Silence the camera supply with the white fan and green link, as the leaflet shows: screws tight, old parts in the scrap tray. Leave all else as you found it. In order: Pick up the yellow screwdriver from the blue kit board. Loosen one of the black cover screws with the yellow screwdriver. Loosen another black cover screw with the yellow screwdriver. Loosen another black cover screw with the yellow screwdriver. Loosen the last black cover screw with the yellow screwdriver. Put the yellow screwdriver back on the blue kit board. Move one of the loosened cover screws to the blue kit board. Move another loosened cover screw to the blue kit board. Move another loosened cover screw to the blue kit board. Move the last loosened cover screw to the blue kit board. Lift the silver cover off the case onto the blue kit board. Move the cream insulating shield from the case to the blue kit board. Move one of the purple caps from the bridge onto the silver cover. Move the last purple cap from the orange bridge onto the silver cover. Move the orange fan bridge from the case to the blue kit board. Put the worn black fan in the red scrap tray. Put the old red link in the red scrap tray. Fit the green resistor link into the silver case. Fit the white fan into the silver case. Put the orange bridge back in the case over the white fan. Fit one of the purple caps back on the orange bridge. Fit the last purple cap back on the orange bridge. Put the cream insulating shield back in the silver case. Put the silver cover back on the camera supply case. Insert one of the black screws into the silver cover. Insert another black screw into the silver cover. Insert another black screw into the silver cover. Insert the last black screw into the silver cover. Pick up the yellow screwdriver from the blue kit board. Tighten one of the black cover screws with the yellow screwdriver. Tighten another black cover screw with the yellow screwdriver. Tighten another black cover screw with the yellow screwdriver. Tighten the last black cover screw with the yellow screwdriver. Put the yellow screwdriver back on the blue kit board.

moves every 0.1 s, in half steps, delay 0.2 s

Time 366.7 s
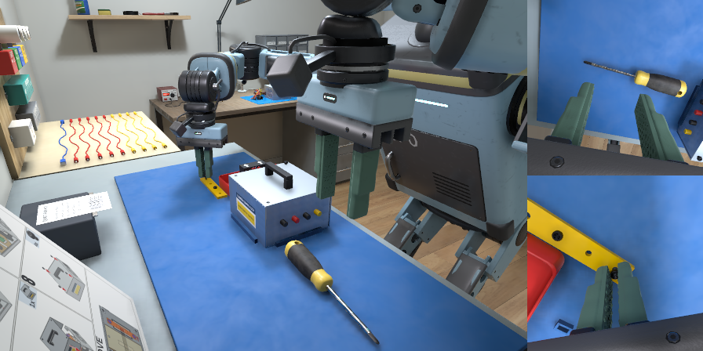C524 R463585446499600499403499523007e486525519 L520546333500600500451500587040e593508312

R511454482500464500500e499476484
R514462476502450500500
R515466470502440500500
R518466465500430498500
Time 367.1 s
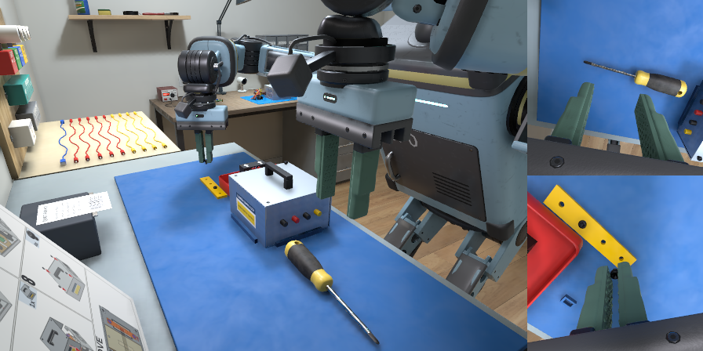C524 R465574443499600499400499502007e486521518 L520546333500600500451500587040e593508312

R523468459500422498500
R523470459500416500500e496486465
R523472457500414500500e496484461
R523474457500412500500e496490461
